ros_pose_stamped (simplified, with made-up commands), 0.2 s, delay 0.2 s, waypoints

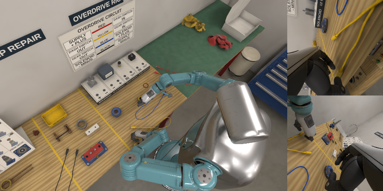R 486 -15 136, 28 16 -95, 27 93 24, 13, tips 17 27 106, 18 67 108, 6 43 75. L 395 192 11, 8 57 -82, -99 14 0, 13, tips 17 -27 106, 18 -67 108, 6 -43 74. Base. Camera 285 430 1141, 20 -44 -88, -84 -53 8
right_pose: {position: {x: 0.4864, y: -0.0149, z: 0.1357}, orientation: {x: 0.155, y: 0.974, z: 0.104, w: 0.127}}
right_gripper: {position: 0.0128}
right_thumb: {thumb_x: 0.0168, thumb_y: 0.0272, thumb_z: 0.1058}
right_index: {index_x: 0.0175, index_y: 0.0667, index_z: 0.1077}
right_middle: {middle_x: 0.0061, middle_y: 0.0433, middle_z: 0.0747}
left_pose: {position: {x: 0.3949, y: 0.1922, z: 0.0106}, orientation: {x: -0.626, y: 0.720, z: 0.198, w: 0.226}}
left_gripper: {position: 0.0129}
left_thumb: {thumb_x: 0.0168, thumb_y: -0.0272, thumb_z: 0.1058}
left_index: {index_x: 0.0175, index_y: -0.0667, index_z: 0.1077}
left_middle: {middle_x: 0.0061, middle_y: -0.0435, middle_z: 0.0745}
base: {forward: 0.0000, left: 0.0000, turn_left: 0.000}

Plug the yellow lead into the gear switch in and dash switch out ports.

right_pose: {position: {x: 0.4859, y: -0.0153, z: 0.1367}, orientation: {x: 0.158, y: 0.974, z: 0.108, w: 0.121}}
right_thumb: {thumb_x: 0.0167, thumb_y: 0.0270, thumb_z: 0.1055}
right_index: {index_x: 0.0175, index_y: 0.0668, index_z: 0.1077}
right_middle: {middle_x: 0.0061, middle_y: 0.0434, middle_z: 0.0748}
left_pose: {position: {x: 0.3949, y: 0.1931, z: 0.0011}, orientation: {x: -0.627, y: 0.719, z: 0.198, w: 0.226}}
left_gripper: {position: 0.0128}
left_thumb: {thumb_x: 0.0167, thumb_y: -0.0270, thumb_z: 0.1055}
left_index: {index_x: 0.0175, index_y: -0.0667, index_z: 0.1076}
left_middle: {middle_x: 0.0061, middle_y: -0.0435, middle_z: 0.0746}
base: {forward: -0.0003, left: 0.0002, turn_left: 0.000}
